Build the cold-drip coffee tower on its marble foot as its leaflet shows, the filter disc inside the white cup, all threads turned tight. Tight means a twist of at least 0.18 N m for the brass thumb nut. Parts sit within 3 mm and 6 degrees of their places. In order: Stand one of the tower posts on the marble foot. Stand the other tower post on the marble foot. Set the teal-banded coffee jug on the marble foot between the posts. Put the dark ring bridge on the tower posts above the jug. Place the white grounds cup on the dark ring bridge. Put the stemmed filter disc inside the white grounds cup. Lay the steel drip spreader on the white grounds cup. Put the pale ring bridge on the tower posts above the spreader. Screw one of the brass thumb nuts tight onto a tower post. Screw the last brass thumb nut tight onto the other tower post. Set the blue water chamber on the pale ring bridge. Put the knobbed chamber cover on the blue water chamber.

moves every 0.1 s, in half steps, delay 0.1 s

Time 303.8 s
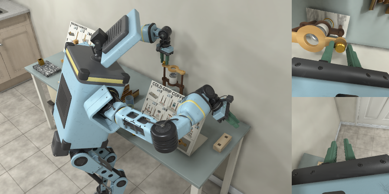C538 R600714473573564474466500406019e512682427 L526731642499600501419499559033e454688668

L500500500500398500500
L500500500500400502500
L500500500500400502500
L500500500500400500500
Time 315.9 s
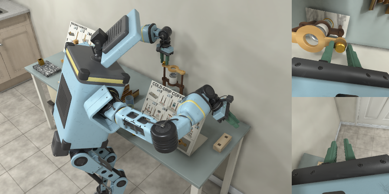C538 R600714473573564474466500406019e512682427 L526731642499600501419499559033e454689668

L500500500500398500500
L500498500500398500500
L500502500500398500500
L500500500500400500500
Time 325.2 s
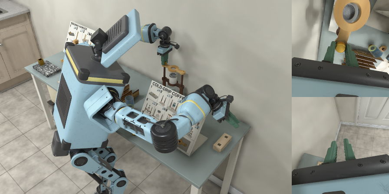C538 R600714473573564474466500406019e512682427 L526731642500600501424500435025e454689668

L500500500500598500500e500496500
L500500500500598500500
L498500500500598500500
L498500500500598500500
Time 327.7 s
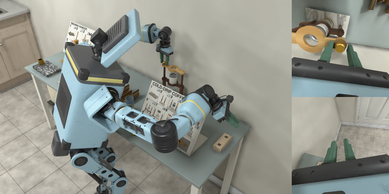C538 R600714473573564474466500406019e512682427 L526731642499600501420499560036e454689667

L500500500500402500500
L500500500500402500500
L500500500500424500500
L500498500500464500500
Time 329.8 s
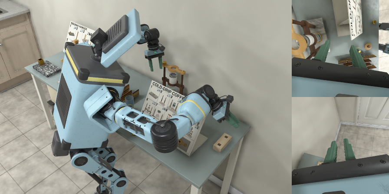C538 R600715473573564474466500406019e512682427 L508722602513596474410501456052e449689671

L444536423500484500500
L446542425502484502500
L448548427504482504500
L452554427506480504500
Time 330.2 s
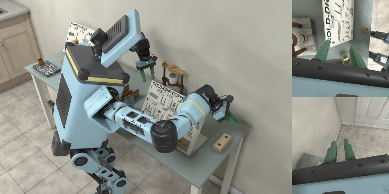C538 R600714473573564474466500406019e512682427 L496731586516596477417501445052e455690667

L456558429506480504500
L460562434508478506500
L461568436508478508500e562516429
L465572438509478511500
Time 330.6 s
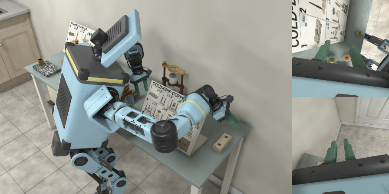C538 R600714473573564474466500406019e512682427 L487744570516598485427501432052e468693654

L469574440509478511500
L469576440509478511500
L471578442509478513500
L473580444507480512500
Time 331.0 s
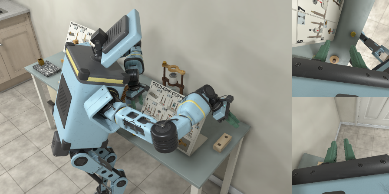C538 R600714473573564474466500406019e512682427 L480761557510599494439501421052e479703636

L475580449507480512500
L478574459506484508500
L484564469504488506500
L489550481502492504500
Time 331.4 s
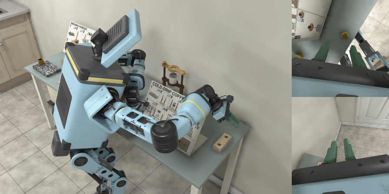C538 R600715473573564474466500406019e512682427 L474778547502600500450501413052e482714623

L496534492
L498516496
L500504498
L500500500
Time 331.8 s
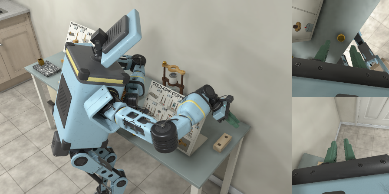C538 R600714473573564474466500406019e512682427 L474784545501600501452501412052e481717621

hold
L500504500
L500524500500500502500
L500548500e494518494
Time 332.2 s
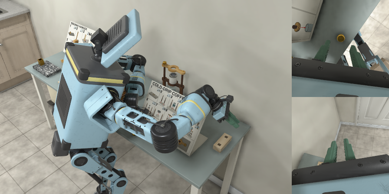C538 R600714473573564474466500406019e512682427 L474786545500600501452501412052e481718621

L500560500
L500560498
L500546500
L500528500
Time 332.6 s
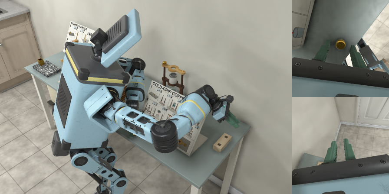C538 R600715473573564474466500406019e512682427 L474798545500600501452501412052e479724620

L500512500
hold
hold
hold
L500500500500500500460
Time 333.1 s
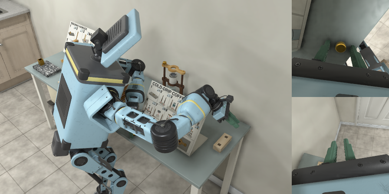C538 R600714473573564474466500406019e512682427 L474799545500600501452501412052e479725620

L500500500500500500460
L500500500500500500460
L500500500500500500466
hold
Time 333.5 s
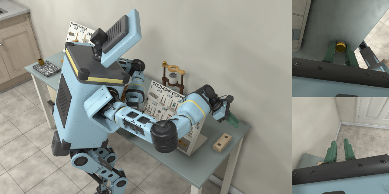C538 R600714473573564474466500406019e512682427 L474799545500600501452501412025e479725620

hold
L500486500
L500464500
L508438506500498498500
L521420515496496494500
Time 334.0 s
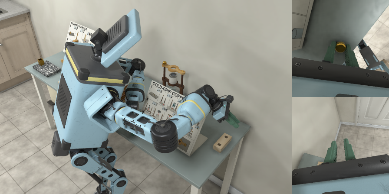C538 R600715473573564474466500406019e512682427 L474794545500600500452501412025e480721621

L535410524495496490500
L544408532495494488500
L548410535495494488500e497436548
L550412535495494486500e491438548
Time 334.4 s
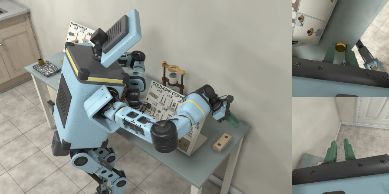C538 R600715473573564474466500406019e512682427 L482775551509600497456501410025e480708631

L550412535493492486500e485444547
L552410535493492486500
L552414537495492486500
L556414541495492486500
